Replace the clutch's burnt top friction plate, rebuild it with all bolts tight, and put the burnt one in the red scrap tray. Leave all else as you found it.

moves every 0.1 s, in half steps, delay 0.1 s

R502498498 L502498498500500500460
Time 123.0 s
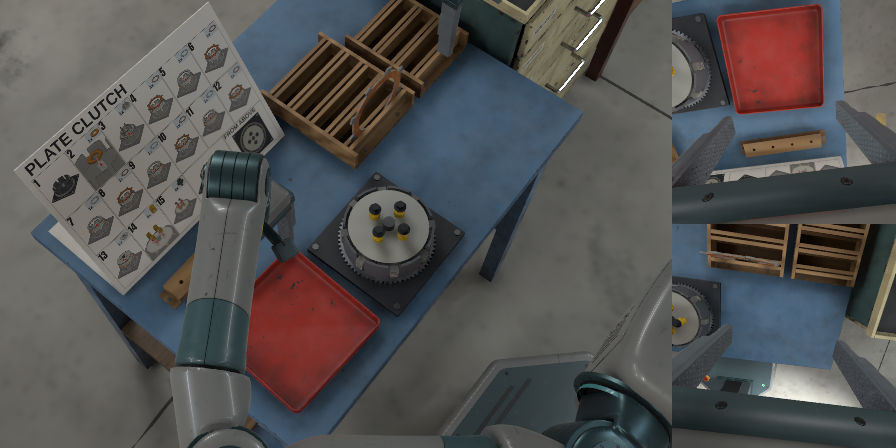C563 R555773473500600500564500577128e638720486 L471793375500600500437500423128e471739291

R507508493 L513502508500502500460
R516524484 L531508524500504500460
R530550471 L561516548500516500460
R543574459 L588522571500530500460
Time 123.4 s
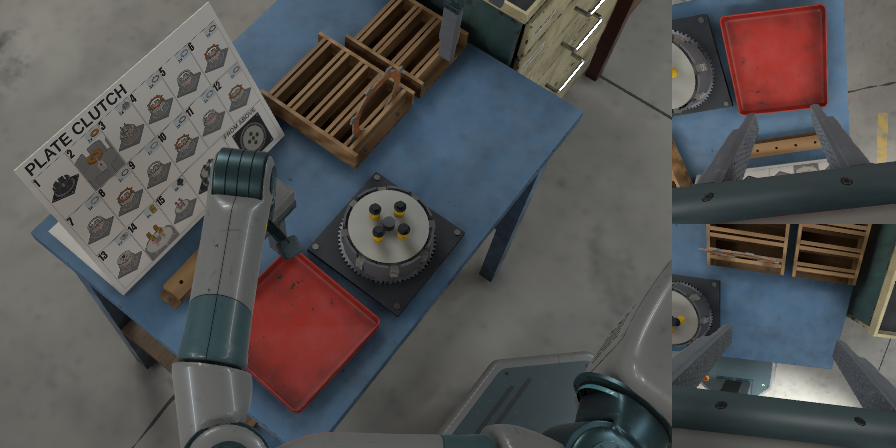C563 R556775471500600500564500577128e639720487 L474794377500600500435500424052e471739292

R552588452 L606524586500548500468e504502599
R555594448 L618524593500562500500
R548582453e527532513 L619524595500574500500
R537562462 L621526595502582500500
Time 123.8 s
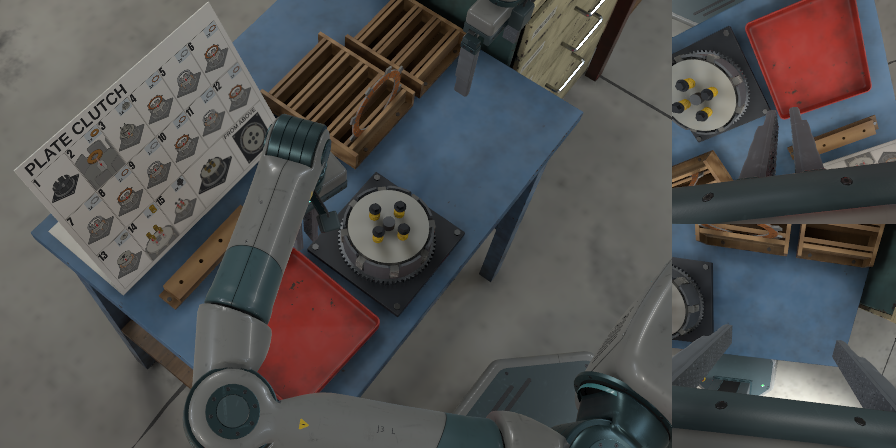C563 R564790464500600501564499577128e644726490 L491798391500600499417500445016e472739307

R523538477 L618534593502588500500
L614544590502590498500
L595556576500580498500e529538606
R500498496 L572568555500560498500e523540577
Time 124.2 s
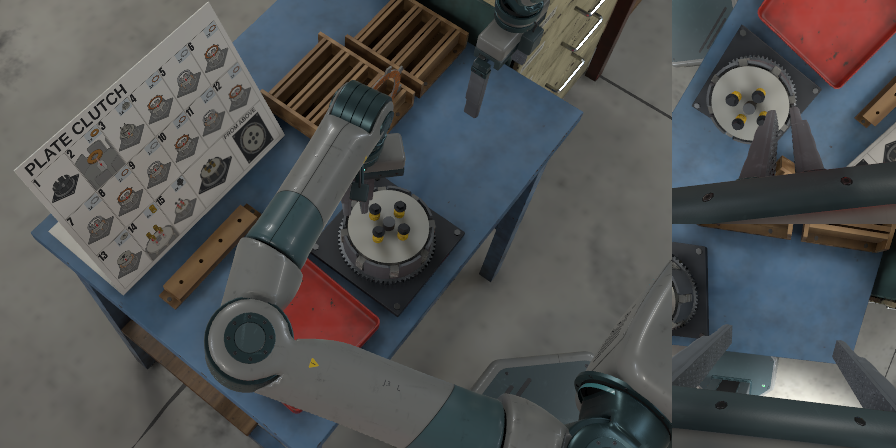C563 R568797460500600500564500577128e647729491 L511805408500600500400500493016e476742328

L541560529502536500500
L519542510
L504520500
L502508498
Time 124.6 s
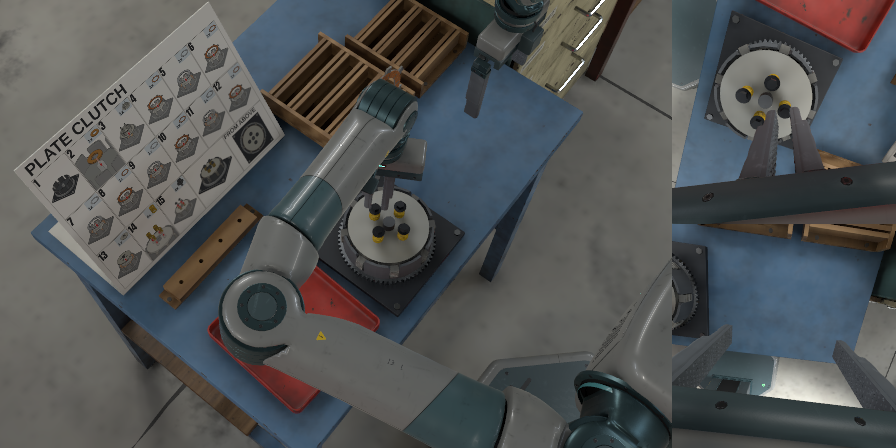C563 R568797460500600500564500577128e647730491 L518814414500600500401500515016e479748338

hold
hold
hold
hold
hold
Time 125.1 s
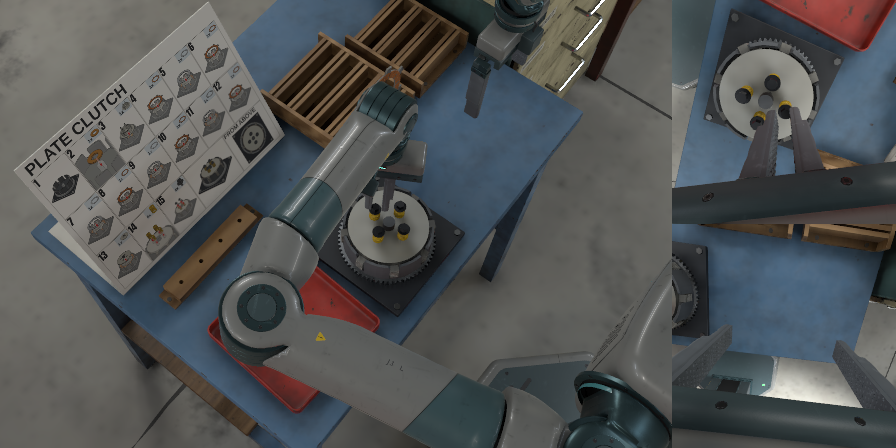C563 R568797460500600500564500577128e647730491 L518815414500600500401500515016e479749338

L500498496
R500496496 L501496494
R501496494
hold
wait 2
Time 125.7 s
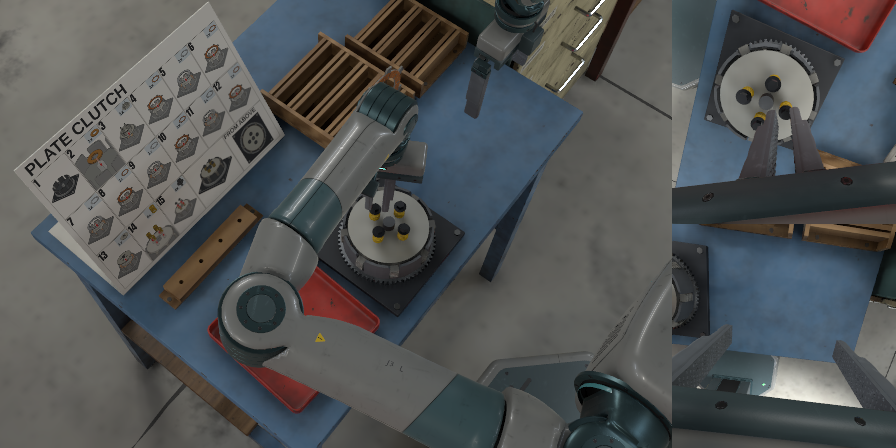C563 R568797460500600500564500577128e647729491 L518815413500600500401500515016e478749338

hold
L498500498
L496504500
L496506500
L496508500
L498508498
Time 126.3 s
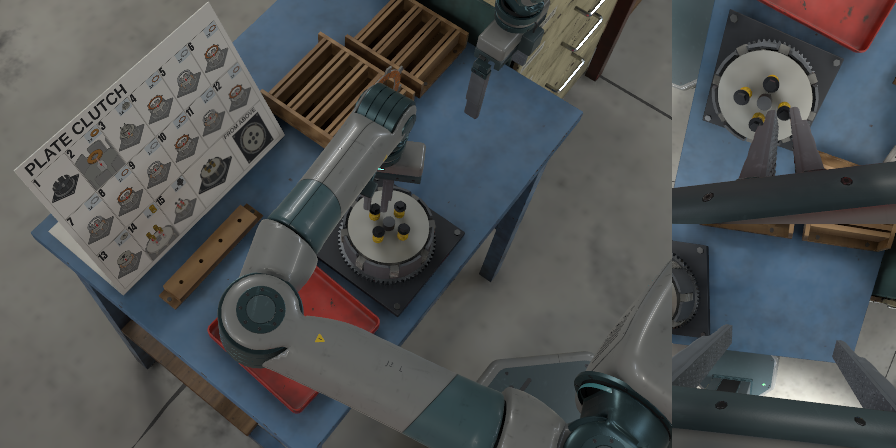C563 R568797459500600500564500577128e647729491 L518816413500600500401500515016e478749338

L500508498
L500510498
L500510498
L500512496
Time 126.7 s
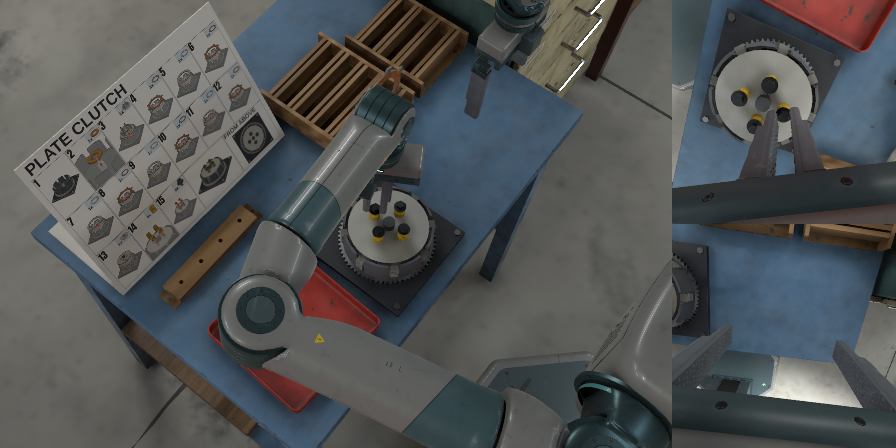C563 R568797459500600500564500577128e647729491 L517817414500600500401500515016e478750338

L500510496
L500510496
L500510498
L500498498
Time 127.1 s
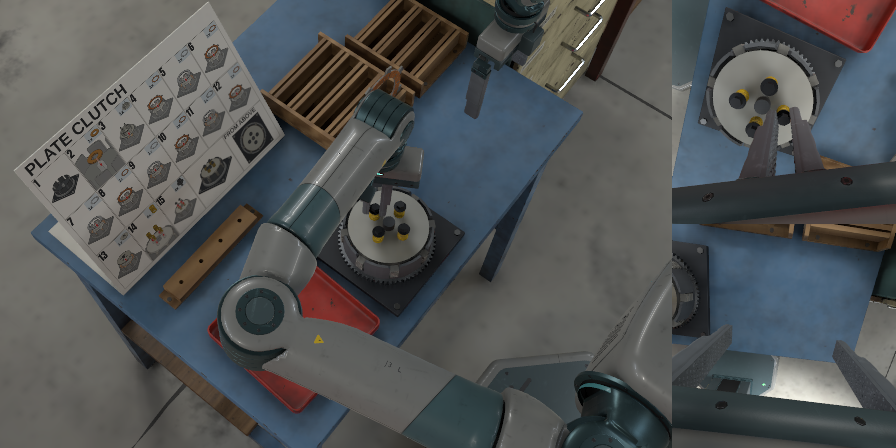C563 R568797459500600500564500577128e647729491 L517819413500600500401500515016e478751338

hold
hold
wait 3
L500498498500500500484
hold
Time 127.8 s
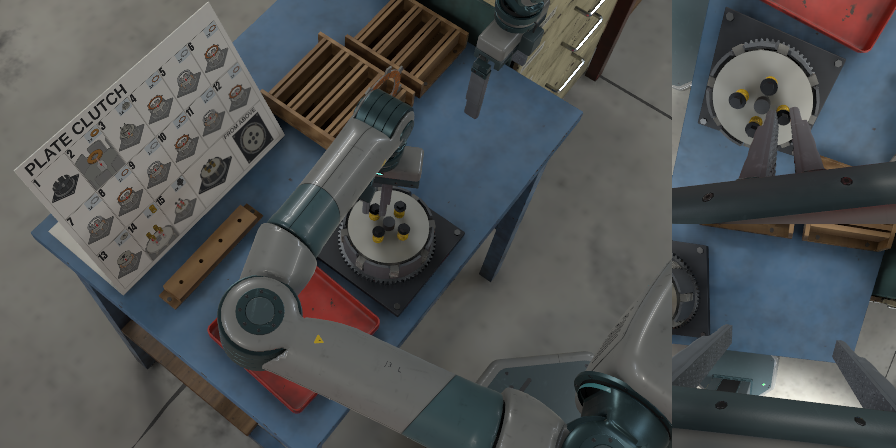C563 R568797459500600500564500577128e647729491 L517819414500600500401500515016e478751338

hold
L500498498
hold
L500500498500498500500
L500502498500494500500
L500504498500482500500
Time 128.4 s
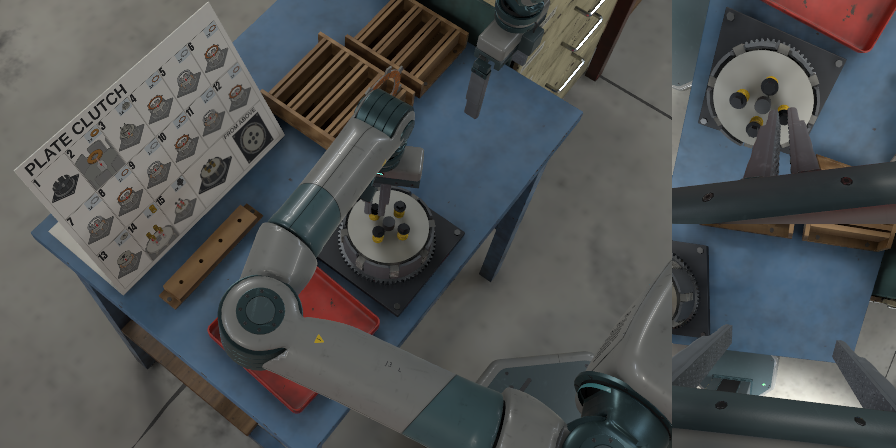C563 R568797459500600500564500577128e647729491 L517819414500600500401500515011e478751338

L500504498500464500500
L500504498500438500500
L500504498500412500500
L500504498500390500500
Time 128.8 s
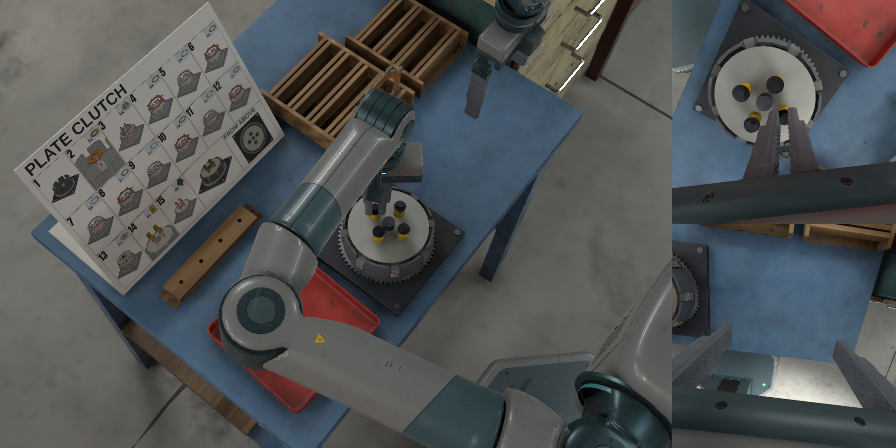C563 R568797459500600500564500577128e647729491 L517819414500600500400500492011e478751338

L500504498500374500500e500490498
L500502498500364500500
L500500498500360500500
L500500498500358500500
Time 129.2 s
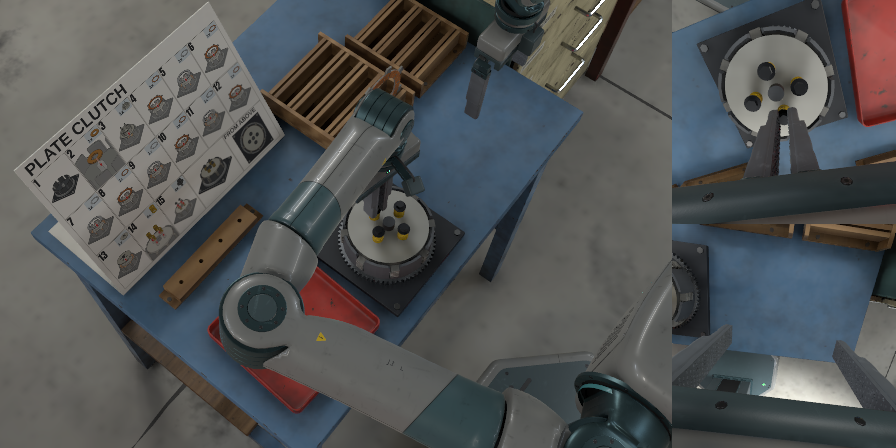C563 R568797459500600500564500577128e647730491 L517819414500600500431500427011e478750338

L500498498500358500500
L500498498500358500500
L500498498500360502505
L500498498500360502500e502484500
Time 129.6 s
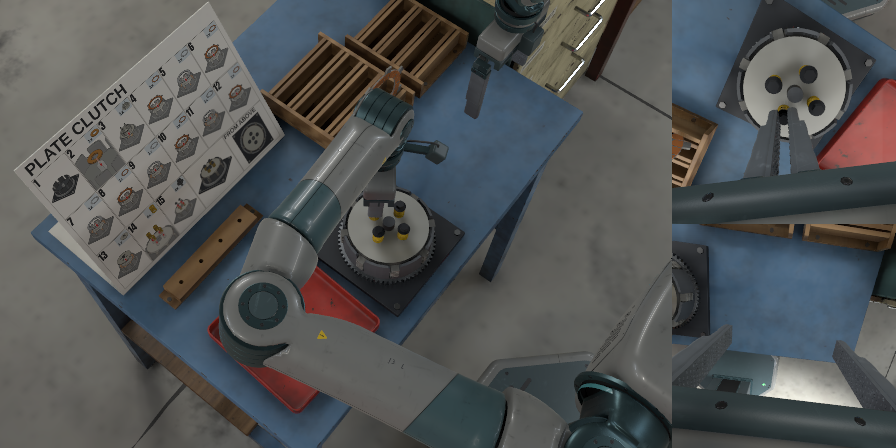C563 R568797460500600500564500577128e647730491 L517819414500600500508500400011e479748338

L500498498500360500500
L500498496500360500500
L500498496500360500500
L500498496500360500500e504480500
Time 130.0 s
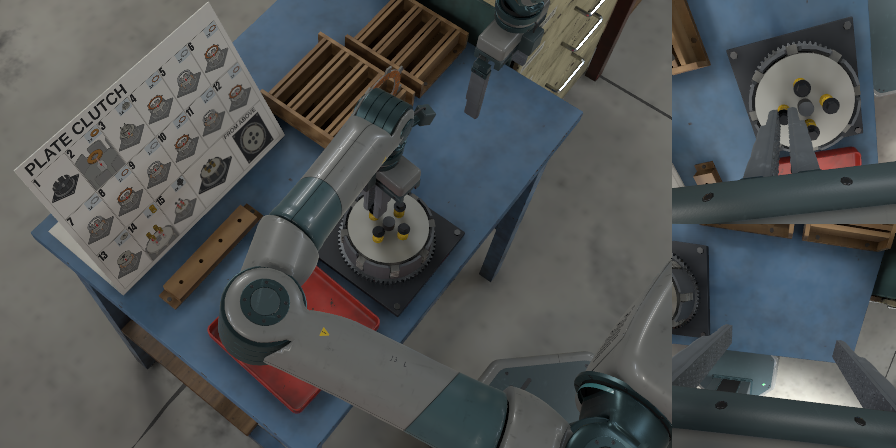C563 R568797460500600500564500577128e647729491 L517819414500600500579500438011e479745338

L500498496500358500500
L500498498500358502500
L500498498500360502500
L500498498500360500500
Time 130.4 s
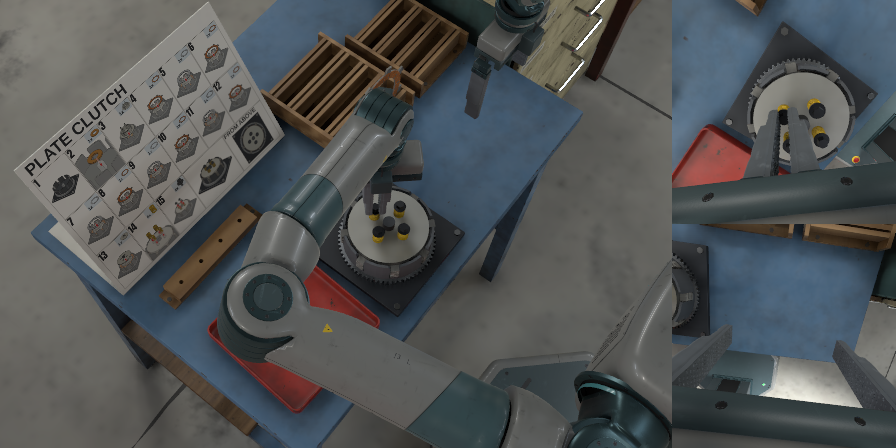C563 R568797460500600500564500577128e647729491 L517819414500600500599500517011e479742338

L500498496500360500500
L500498496500360500500e506480503
L500498498500360500500
L500498498500360500500
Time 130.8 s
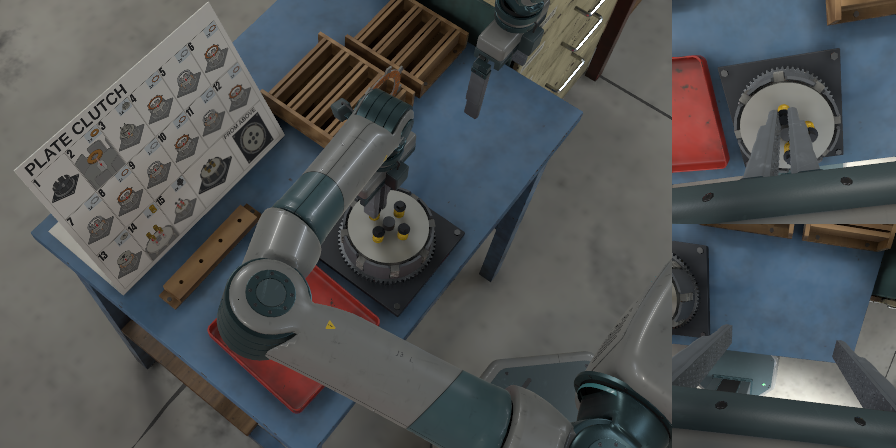C563 R568797460500600500564500577128e647729491 L517819414500600500554500584011e480739338

L500498498500358500500
L500498498500360500500
L500498498500360500500e510472503
L500498498500388500500
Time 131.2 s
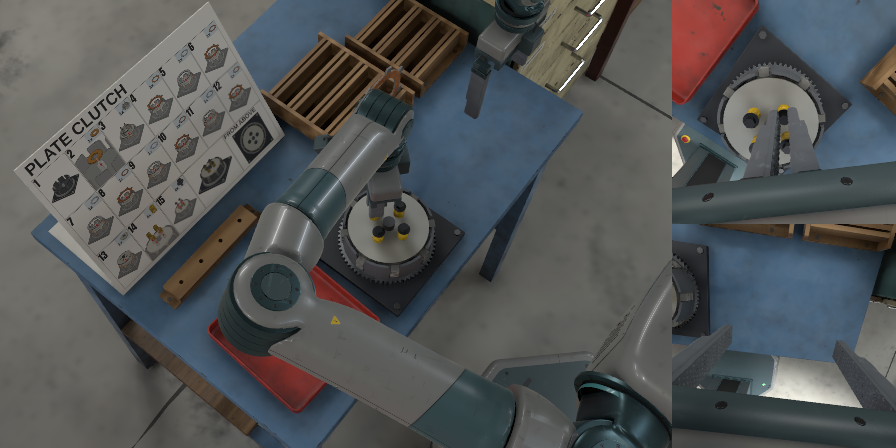C563 R568797459500600500564500577128e647729491 L517819414500600500475500597011e481735338

L500498498500432500500
hold
hold
hold
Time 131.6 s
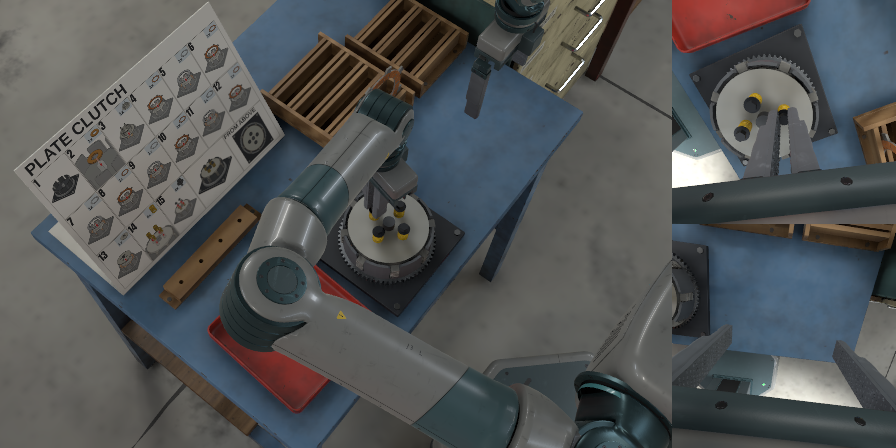C563 R568797460500600500564500577128e647730491 L517819414500600500439500579011e482732338

L500498498500502500510
L500496498500514500507
L500494496500532500500
L500494496500570500500
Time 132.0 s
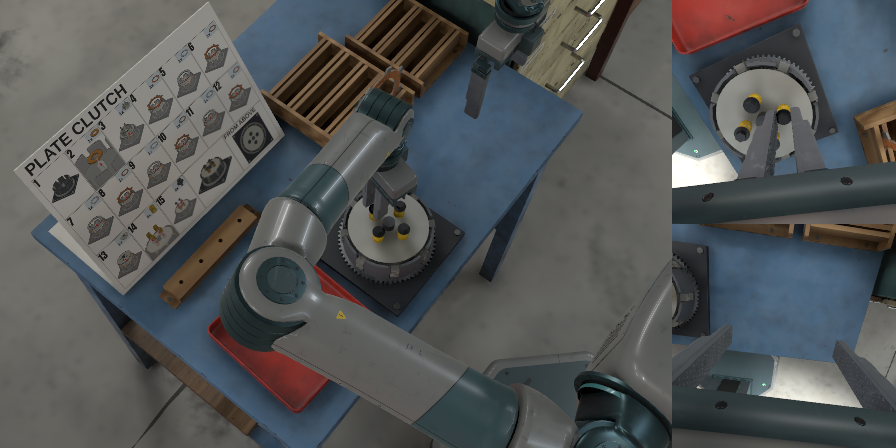C563 R568797460500600500564500577128e647729491 L517819414500600500442500582018e482732338

L500496496500604500500
L500498498500628500500
L500500498500638500500
L500500498500640500500
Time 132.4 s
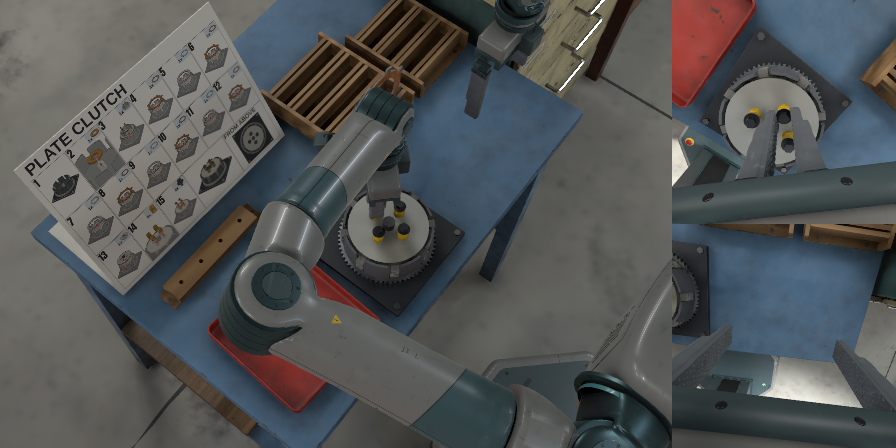C563 R568797459500600500564500577128e647729491 L517818414500600500498500600018e481735338

L500498498500642500500e494524501
L500498498502640500500
L500498496502640500500
L500500496500640500500
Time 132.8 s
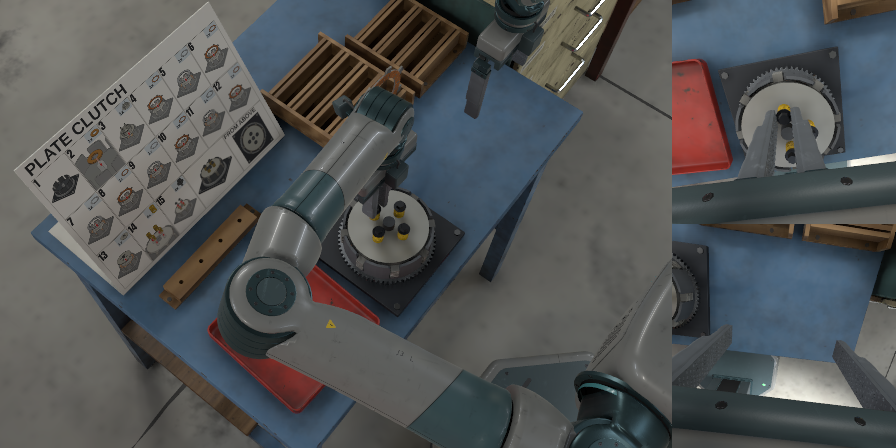C563 R568796460500600500564500577128e647729491 L517818414500600500573500569018e480739338

L500500498500642500500
L500498498500642500500e498518502
L502498498500640500500
L502498496500640500500
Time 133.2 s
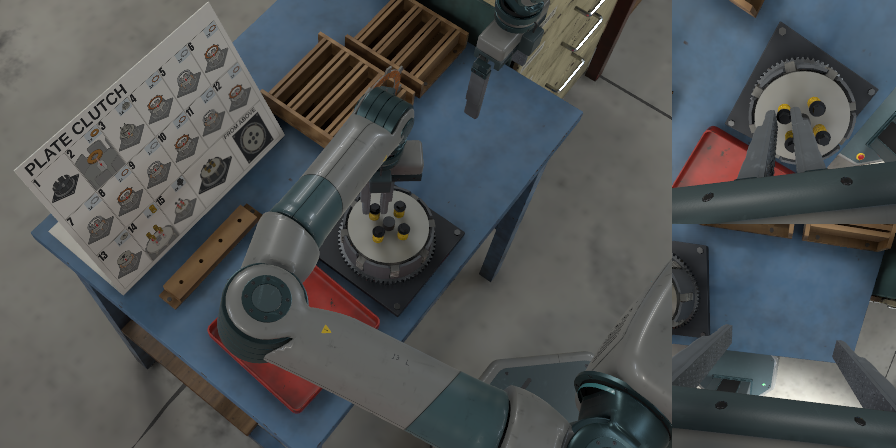C563 R568797460500600500564500577128e647729491 L517818414500600500600500492018e479743338

L500498496500640500500
L500498498500640500500
L500498498500640500500e500514504
L500500498500640500500
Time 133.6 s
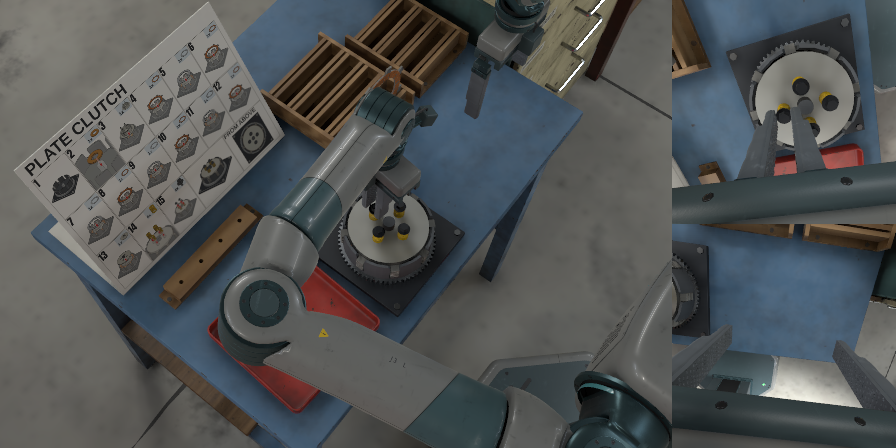C563 R568797459500600500564500577128e647729491 L517818414500600500562500421018e479746338

L500498498500642500500
L500498498500642500500
L500498498500642500500
L500500498500640500500e498512500
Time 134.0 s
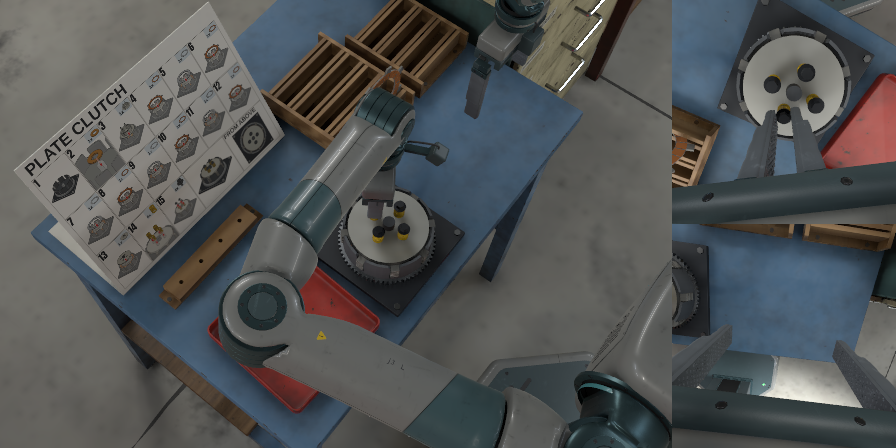C563 R568797460500600500564500577128e647729491 L517818414500600500493500400018e478748338

L500500496500640500500
L500498496500640500500
L500498496500636500500
L500498498500608500500
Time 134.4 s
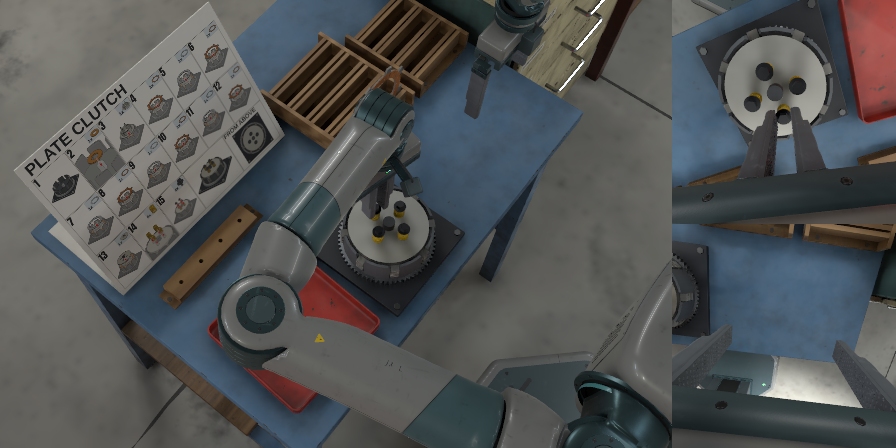C563 R568797459500600500564500577128e647729491 L517818413500600500416500446018e478750338

L500498498500574500500
L500498498500538500500
L500498498500514500490
L500498498500492500500
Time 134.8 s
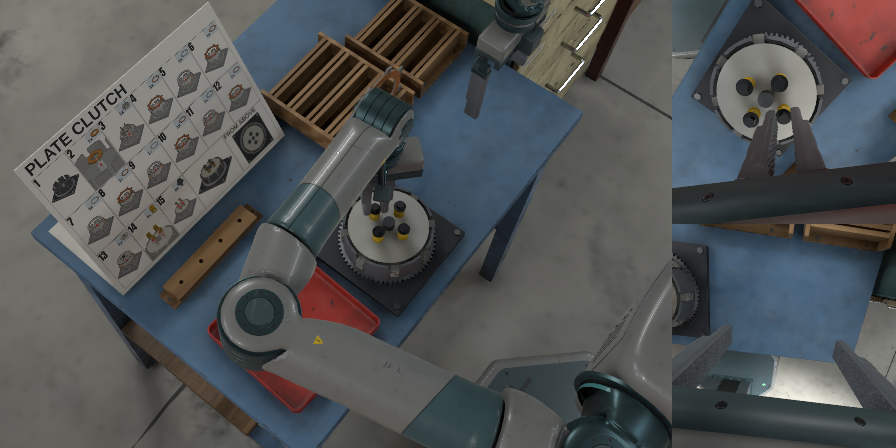C563 R568797460500600500564500577128e647729491 L517818414500600500401500486018e478752338

L500498498500470502500
L500498498500432502500e502490502
L500498498500400500500
L500498498500378500497
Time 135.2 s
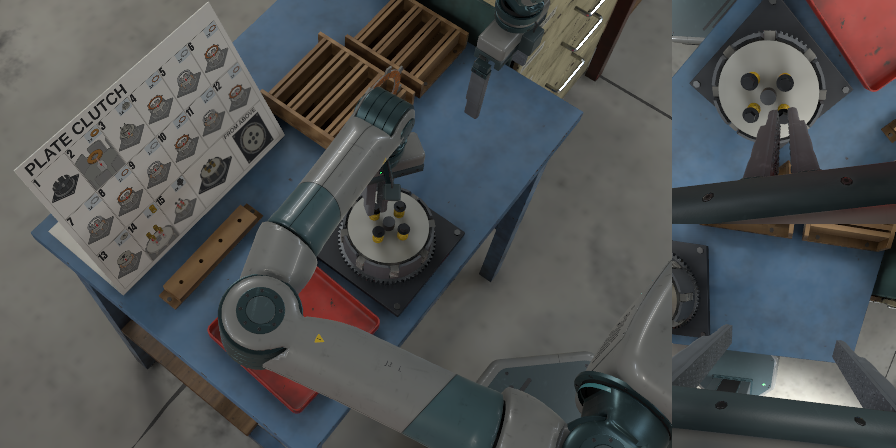C563 R568796460500600500564500577128e647729491 L517818414500600500407500464011e478751338

L500498498500370500497
L500498498500366500497
L500498498500366500497e502486500
L500498496500366500497
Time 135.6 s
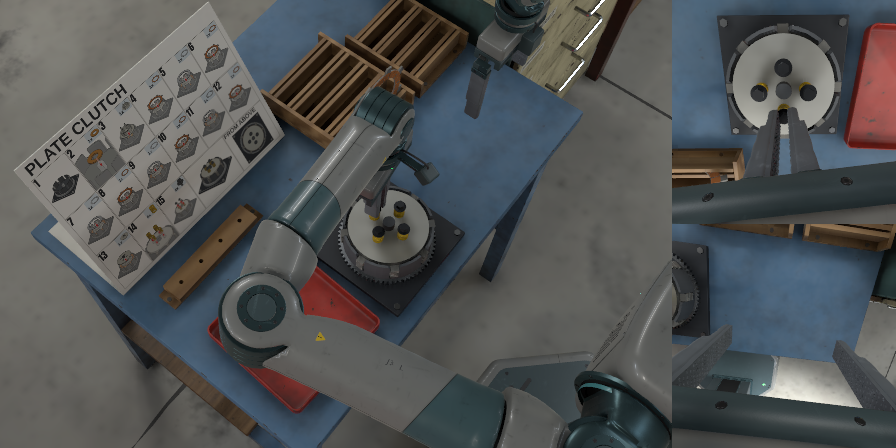C563 R568797460500600500564500577128e647729491 L517818414500600500449500414011e478750338

L500498496500368502500
L500498498500368502500
L500498498500368500500
L500498498500366500500e502488500
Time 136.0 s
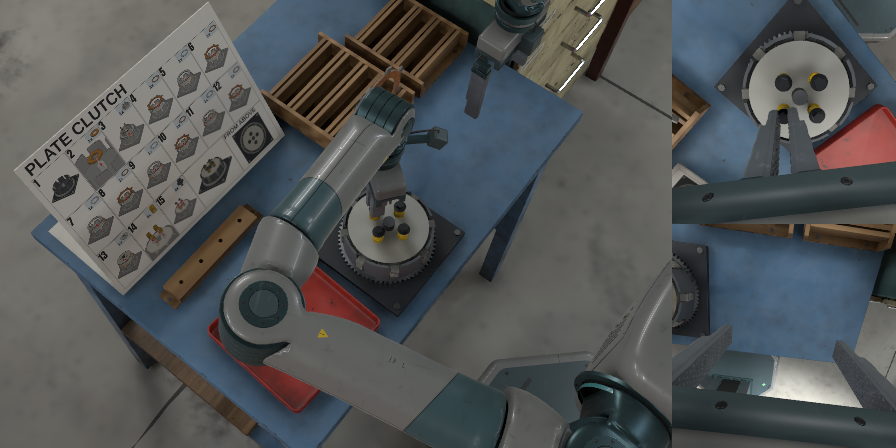C563 R568797460500600500564500577128e647729491 L517818414500600499534499406011e479747338

L500498498502366500497
L500498498500366500497
L500498498500368500497
L500498498500368500497e504480500
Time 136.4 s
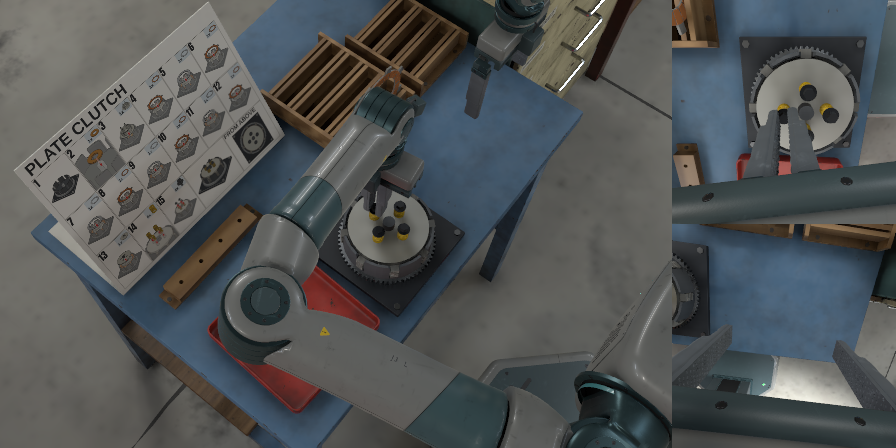C563 R568797459500600500564500577128e647729491 L517818414500600500591499458011e479745338

L500498498500368502500
L500498498500366502497
L500498498500366502500
L500498498500366500500
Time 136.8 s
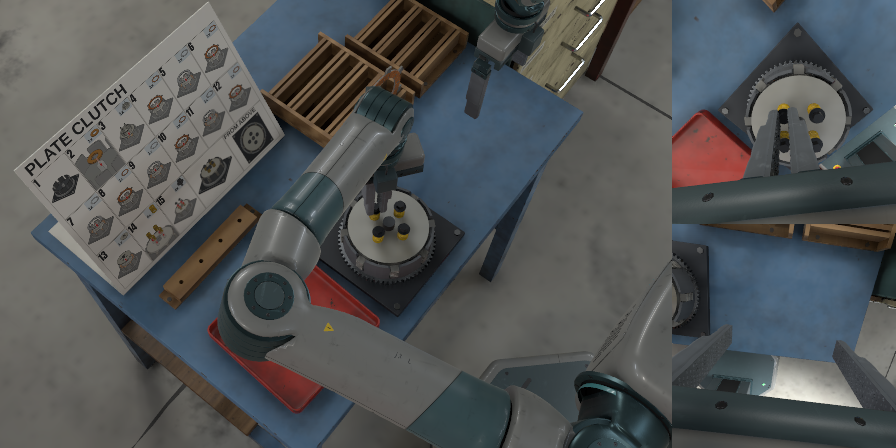C563 R568797459500600500564500577128e647729491 L518818414500600499594500535011e480741338

L500498498500368500500
L500498498500368500497
L500498498500368502497e506476501
L500498498500366502497
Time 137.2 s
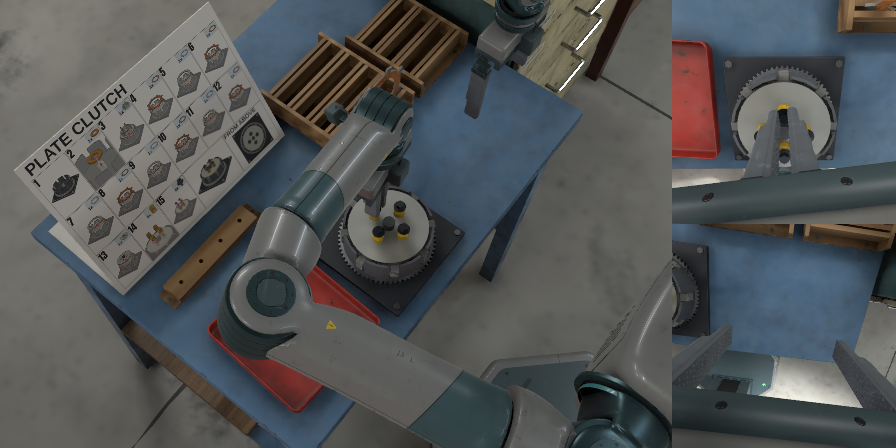C563 R568797459500600500564500577128e647729491 L518818414501600500542500591011e480739338

L500498498500366502497
L500498498500366500497
L500498498500374500500
L500498498500410500497
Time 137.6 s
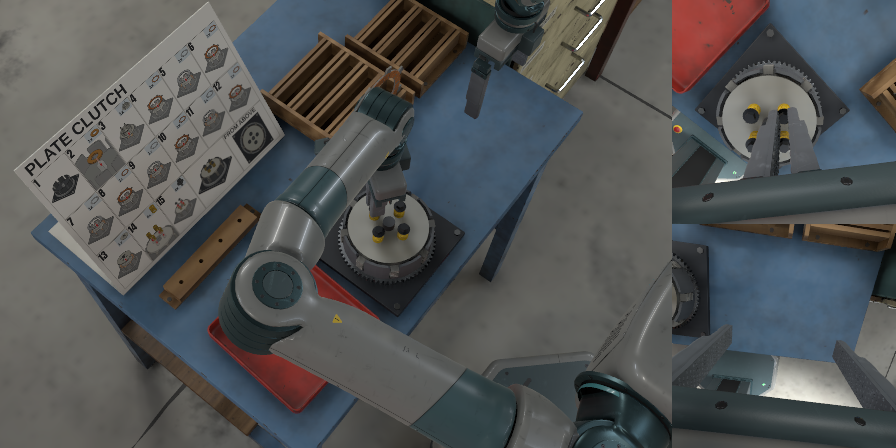C563 R568797459500600500564500577128e647729491 L518818414500600500465500594011e481734338

L500498498500452500497
L500498498500486500497
hold
hold
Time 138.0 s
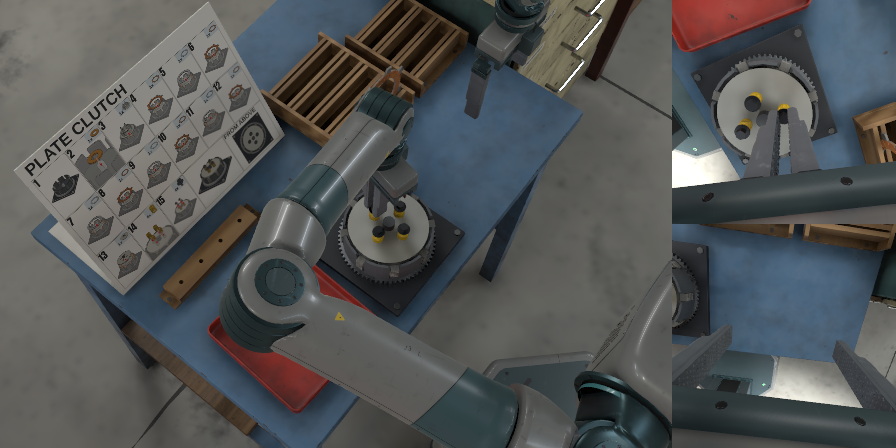C563 R568797459500600500564500577128e647729491 L518818414500600500439500579011e482732338

L500498498500514500510
L500498498500532500507
L500498496500570500500
L500500496502604500500e494518499
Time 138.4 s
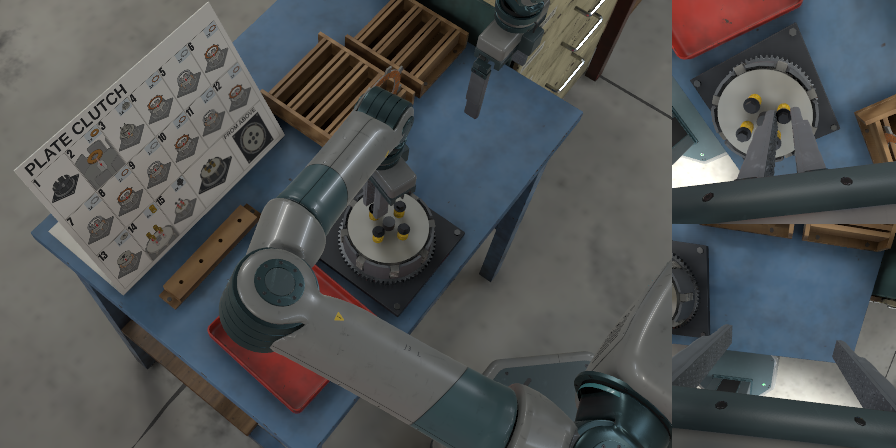C563 R568797460500600500564500577128e647729491 L518818414500600500448500585018e482733338

L500500496502628500500
L500500496500638500500
L500498498500640500500
L500498498500642500500
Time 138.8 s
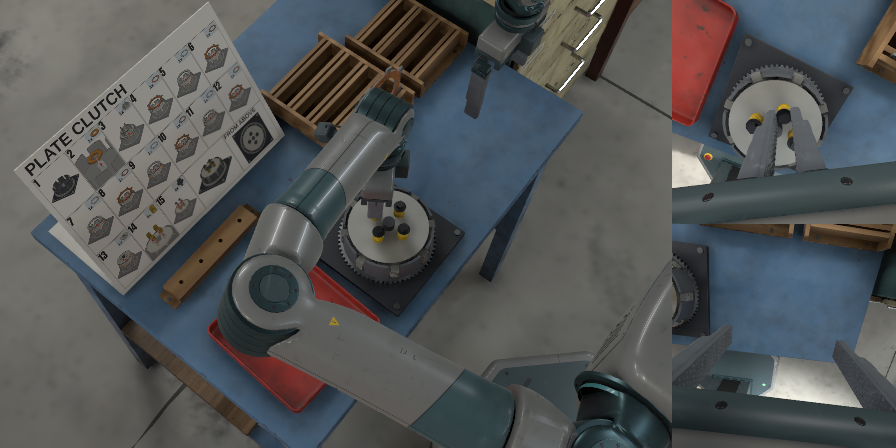C563 R568797459500600500564500577128e647729491 L518818414500600500519500598018e481736338

L500498498500640500500
L500498496500640500500e496518500
L500498498500640500500
L500498498500642500500
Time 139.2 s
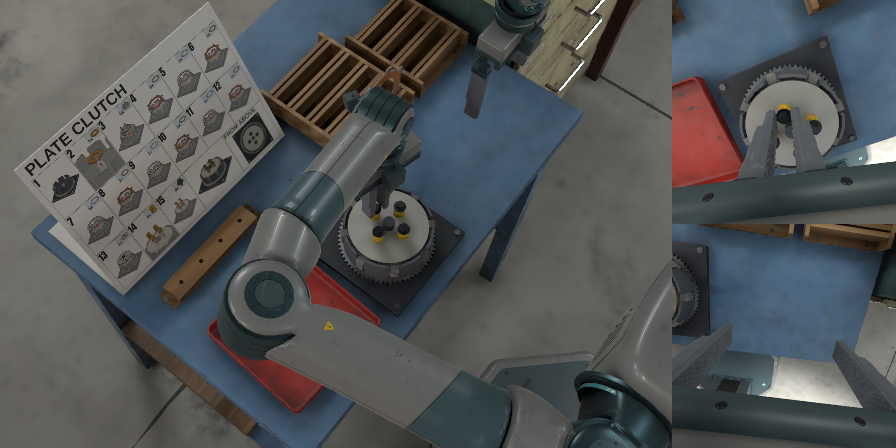C563 R568797459500600500564500577128e647729491 L517818413500600499585500552018e480740338

L500498498500642500500
L500498498500640498500
L500500496500640498500e496520500
L500500496500640500500
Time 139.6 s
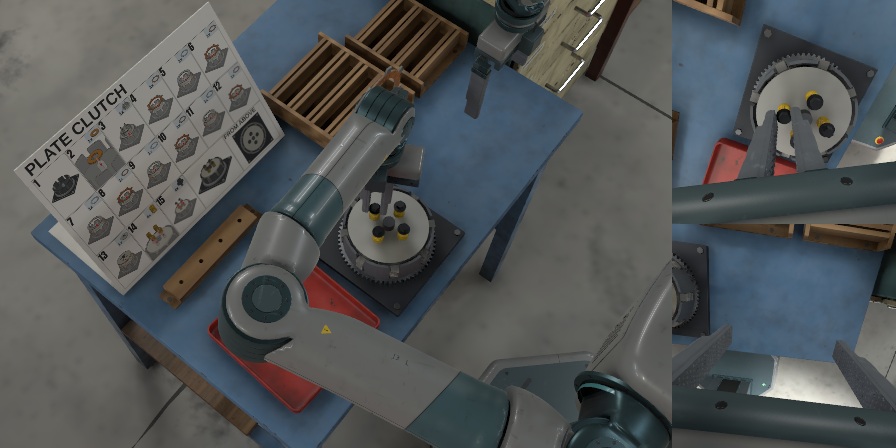C563 R568797460500600500564500577128e647729491 L517818414500600499596500472018e479743338

L500498498502642500500
L502498498500640500500
L500498498500640500500
L500498498500640500500e500516504
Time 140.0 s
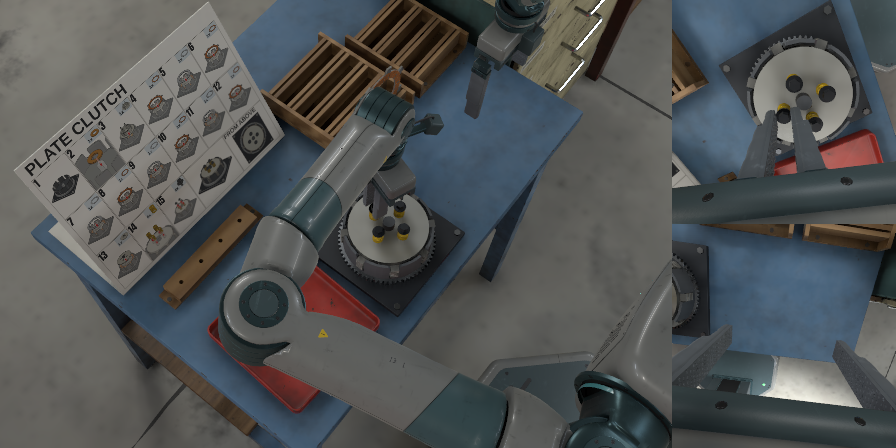C563 R568797459500600500564500577128e647729491 L517818413500600500544500410018e479746338

L500498498500642500500
L500500496500642500500
L500500496500640500500
L500500498500640500500e500510502
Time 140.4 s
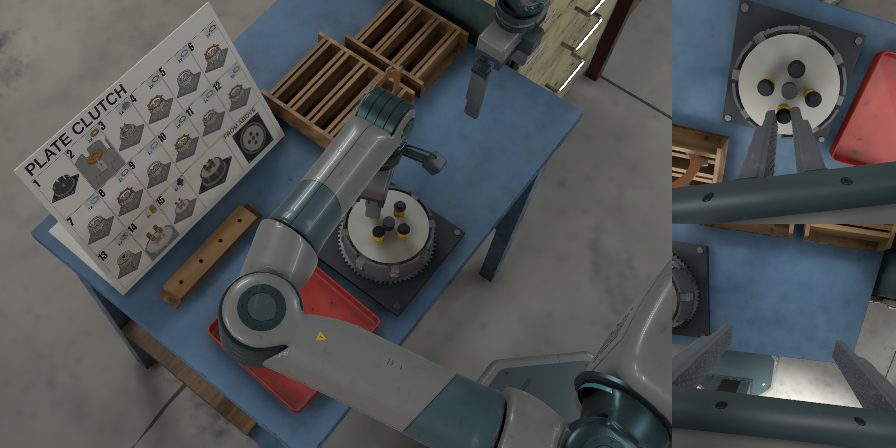C563 R568797460500600500564500577128e647729491 L517818414500600500463500407018e478749338

L500498498500640500500
L500496498500636500500
L500498498500608500500
L500498498500574500500
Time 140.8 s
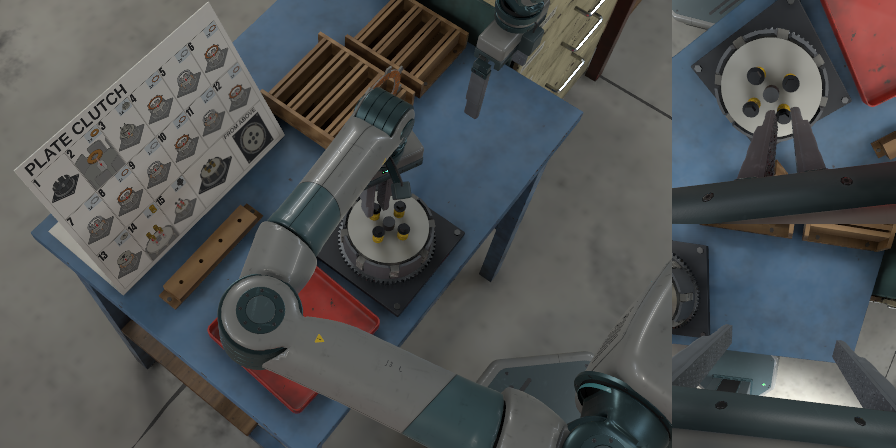C563 R568797460500600500564500577128e647729491 L517818414500600500407500463018e478750338

L500500496500538500500
L500498496500514500490
L500498496500492500500
L500498498500470500500
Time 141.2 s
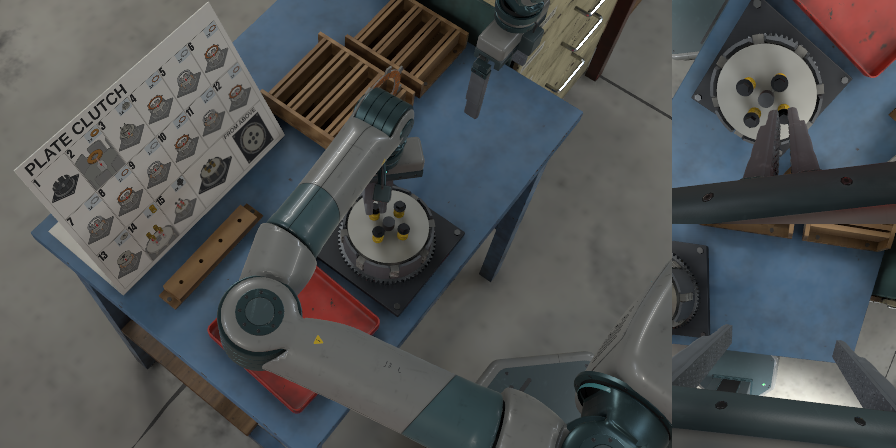C563 R568797460500600500564500577128e647729491 L517818414500600500401500486011e478752338

L500498498500434500500
L500498498500400500497
L500498498500376500497e503486504
L500498498500368500497
